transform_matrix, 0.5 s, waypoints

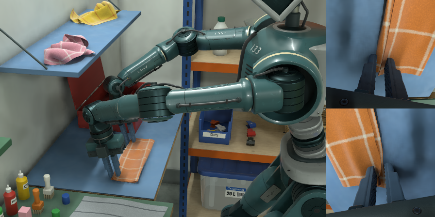R 528 -101 18, -24 -1 -97, 97 1 -24, 14. L 522 120 20, -23 0 -97, -97 0 23, 14. Base. Camera 150 1269 799, 17 -89 -42, -98 -19 0
right matrix: -0.015 0.970 -0.244 0.528 1.000 0.014 -0.006 -0.101 -0.002 -0.244 -0.970 0.018; gripper: 0.014
left matrix: 0.002 -0.973 -0.232 0.522 -1.000 -0.003 0.004 0.120 -0.004 0.232 -0.973 0.020; gripper: 0.014
base: 0.000 0.000 0.000

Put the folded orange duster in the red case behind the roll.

right gripper: 0.007
left matrix: 0.002 -0.972 -0.234 0.522 -1.000 -0.003 0.003 0.120 -0.004 0.234 -0.972 0.020; gripper: 0.005
